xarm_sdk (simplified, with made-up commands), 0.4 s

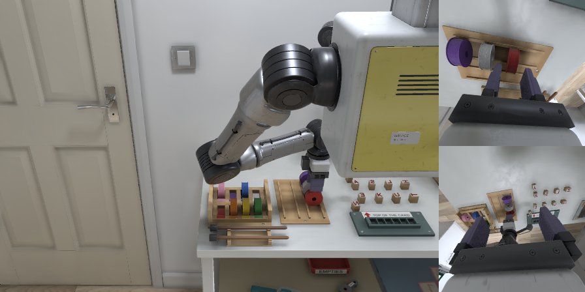R 541 33 329, 0 0 -100, 0 -100 0, 94. L 345 79 88, 0 0 -100, -100 1 0, 38. Base. Camera -732 363 824, 87 1 -49, 1 -100 -1
right.set_servo_cartesian([541.2, 32.6, 328.7, 180.0, 0.0, 0.0])
right.set_gripper_position(850)
left.set_servo_cartesian([344.7, 79.4, 87.8, 180.0, 0.2, -90.6])
left.set_gripper_position(342)
base.move(0.0, 0.0, 0.0)

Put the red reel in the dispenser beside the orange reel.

right.set_servo_cartesian([541.2, 32.5, 328.7, 180.0, 0.0, 0.0])
left.set_servo_cartesian([345.3, 79.4, 54.8, 179.8, -0.2, -90.7])
left.set_gripper_position(288)
base.move(0.0, -0.1, 0.0)
